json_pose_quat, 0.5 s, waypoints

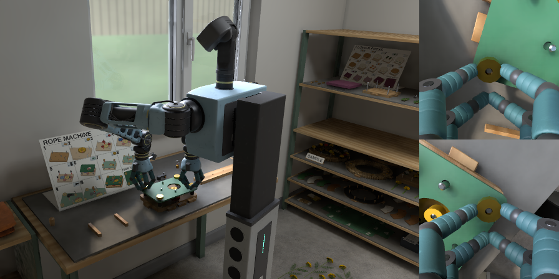R 232 -46 77, -1 0 -100, -94 -35 1, 22, tips 19 -19 130, 19 19 131, -19 6 126, -19 -5 126. L 379 100 78, 0 0 -100, -99 -13 0, 21, tips 19 18 130, 19 -19 131, -19 -6 126, -19 5 126. Base. Camera -686 1075 820, 56 -76 -34, -79 -61 4
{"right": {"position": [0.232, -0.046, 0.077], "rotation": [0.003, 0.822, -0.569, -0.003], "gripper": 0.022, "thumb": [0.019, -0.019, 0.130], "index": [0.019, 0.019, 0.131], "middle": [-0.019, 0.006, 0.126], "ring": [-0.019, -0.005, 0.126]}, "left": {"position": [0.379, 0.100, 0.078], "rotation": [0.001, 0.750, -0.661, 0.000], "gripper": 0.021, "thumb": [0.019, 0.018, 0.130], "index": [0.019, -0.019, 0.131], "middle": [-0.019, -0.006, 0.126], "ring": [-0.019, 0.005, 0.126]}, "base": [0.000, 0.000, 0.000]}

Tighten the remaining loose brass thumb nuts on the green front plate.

{"right": {"position": [0.252, -0.051, 0.077], "rotation": [-0.002, 0.364, -0.931, 0.000], "gripper": 0.007, "thumb": [0.019, -0.001, 0.123], "index": [0.019, -0.009, 0.118], "middle": [-0.019, -0.008, 0.119], "ring": [-0.019, 0.008, 0.119]}, "left": {"position": [0.398, 0.090, 0.078], "rotation": [0.000, 0.251, -0.968, -0.001], "gripper": 0.007, "thumb": [0.019, 0.000, 0.123], "index": [0.019, 0.011, 0.117], "middle": [-0.019, 0.008, 0.119], "ring": [-0.019, -0.009, 0.118]}}
